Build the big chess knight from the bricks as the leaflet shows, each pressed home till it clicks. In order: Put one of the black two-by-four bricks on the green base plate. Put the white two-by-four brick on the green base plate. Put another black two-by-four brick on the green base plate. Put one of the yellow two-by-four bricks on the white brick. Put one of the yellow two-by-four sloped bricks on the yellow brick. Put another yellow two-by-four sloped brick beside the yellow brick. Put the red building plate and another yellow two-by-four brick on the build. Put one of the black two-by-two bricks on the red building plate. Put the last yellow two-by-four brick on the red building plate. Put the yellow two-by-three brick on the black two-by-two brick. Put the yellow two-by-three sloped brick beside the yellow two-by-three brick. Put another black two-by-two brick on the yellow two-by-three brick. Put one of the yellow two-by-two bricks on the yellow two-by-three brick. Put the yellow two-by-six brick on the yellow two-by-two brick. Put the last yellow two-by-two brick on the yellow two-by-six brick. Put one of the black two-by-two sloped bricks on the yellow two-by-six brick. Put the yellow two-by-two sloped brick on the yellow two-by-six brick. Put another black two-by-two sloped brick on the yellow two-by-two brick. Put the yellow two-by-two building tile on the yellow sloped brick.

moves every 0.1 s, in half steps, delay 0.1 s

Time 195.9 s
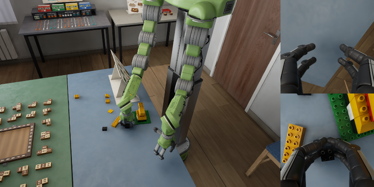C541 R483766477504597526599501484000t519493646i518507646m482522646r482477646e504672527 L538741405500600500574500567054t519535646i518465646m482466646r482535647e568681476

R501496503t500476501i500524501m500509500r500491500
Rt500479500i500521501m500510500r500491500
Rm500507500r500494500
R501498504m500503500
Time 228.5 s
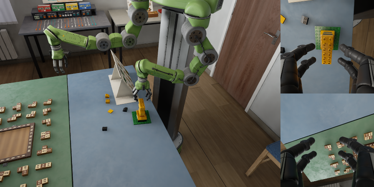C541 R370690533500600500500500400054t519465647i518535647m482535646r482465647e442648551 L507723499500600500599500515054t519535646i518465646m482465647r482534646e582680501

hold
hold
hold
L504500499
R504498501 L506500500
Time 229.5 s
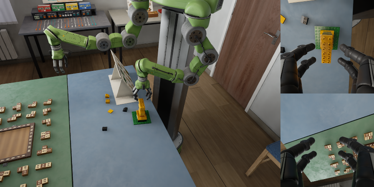C541 R370690533500600500500500400054t519465647i518535647m482535646r482465647e442649551 L507723499500600500599500515054t519535646i518465646m482465647r482534646e582679501

L503500499 B517524478
B526536467
B529541463
B528540465
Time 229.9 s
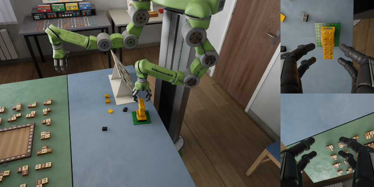C541 R372690534500600499493499400054t519465647i518535647m482535646r482465647e447649545 L507723491500600499600500508054t519535646i518465646m482465647r482534646e582679484

B522531472
B512517484
hold
hold
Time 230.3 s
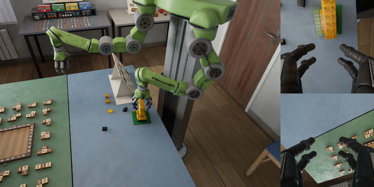C541 R375690528500600501486501401054t519465647i518535647m482535646r482465647e449649540 L506724477500600501600500502054t519535646i518465646m482465647r482534646e580680471

hold
hold
hold
hold
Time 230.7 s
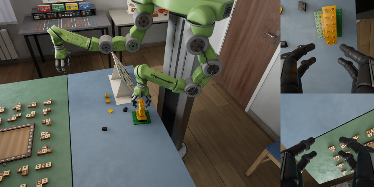C541 R375691534500600499486499401054t519465647i518535647m482535646r482465647e449649541 L506723482500600499600500502054t519535646i518465646m482465647r482534646e580680472

hold
hold
hold
hold
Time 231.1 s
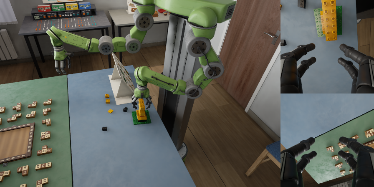C541 R375690531500600500486500401054t519465647i518535647m482535646r482465647e449649541 L506723479500600500600500502054t519535646i518465646m482465647r482534646e581680472

R522506492499498496500t500497500i500503500m500503500r500497500 L492496480500496500500
R544520475501496490500 L480500447500492500500
R571542458502496482500e532506486 L469506411500486500500
R587556449501494477500e541500484 L463510391500480500500
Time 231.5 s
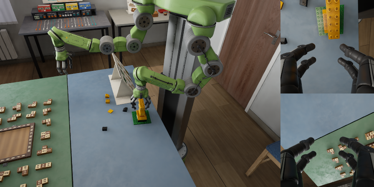C541 R380693529505600500488501401059t519463647i518537647m482537646r482463647e453650539 L503723474500600500600500506054t519535646i518465646m482465647r482534646e577680473

R596562448500494475500e544496483 L464512380499478502500
R597562450500494475500e539502484 L471512379497478501500
R598564453501494473500e535506484 L481512375497476501500
R599564451501492473500e531512483 L491512375497474501500
